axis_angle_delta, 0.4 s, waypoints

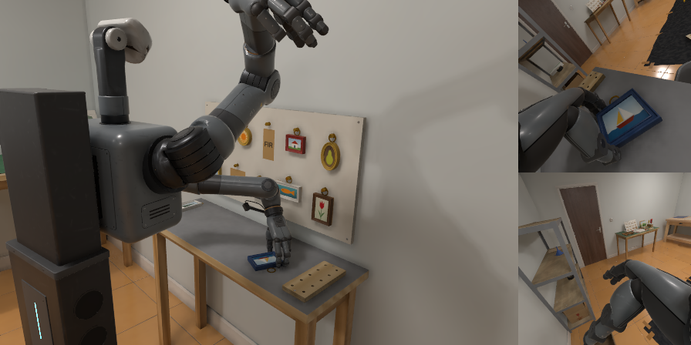R 88 -460 662, 45 -54 -71, -78 -63 -1, 96, tips 17 -10 123, 29 104 124, 6 104 124, -13 40 66. L 480 -193 17, 0 1 -100, 54 84 1, 70, tips 17 -4 123, 28 -91 125, 6 -91 124, -13 -40 65. Base. Camera -431 -726 596, 80 54 -26, 56 -83 2

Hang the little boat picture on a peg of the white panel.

right position: 0.0 0.0 0.0; thumb: 0.0 0.0 0.0; index: 0.0 0.0 0.0; middle: 0.0 0.0 0.0; ring: 0.0 0.0 0.0
left position: 0.2 0.1 2.7; rotation: 0.00 -0.89 0.46 1.1; gripper: 5.5; thumb: 0.2 -2.6 -0.2; index: -0.1 1.4 0.0; middle: 0.0 1.4 -0.1; ring: 0.0 0.0 -0.4
base: 0.0 0.0 0.0
